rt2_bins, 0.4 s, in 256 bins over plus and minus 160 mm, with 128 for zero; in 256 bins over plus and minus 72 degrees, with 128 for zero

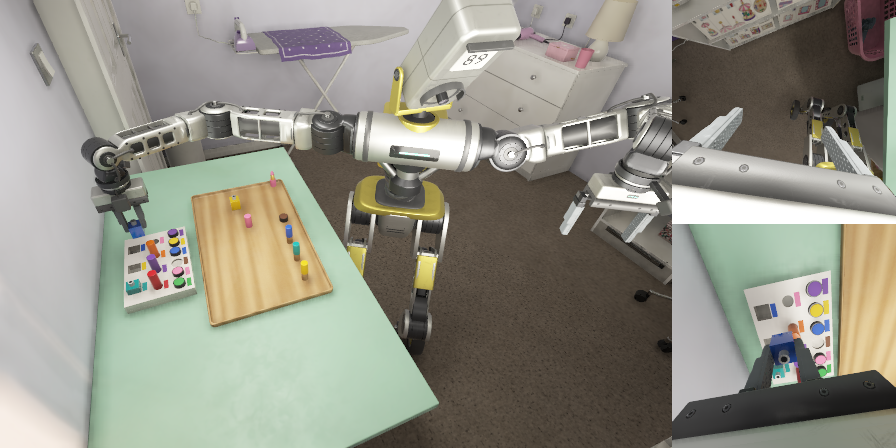R 287 -686 143, 0 1 -100, -55 83 1, 29. L 282 372 297, 0 0 -100, 0 -100 0, 110. Base. Camera 892 -83 781, -74 -10 -67, -15 99 3

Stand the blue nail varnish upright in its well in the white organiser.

0 120 94 87 128 128 125 252 128 128 128 128 128 128 0 128 128 128
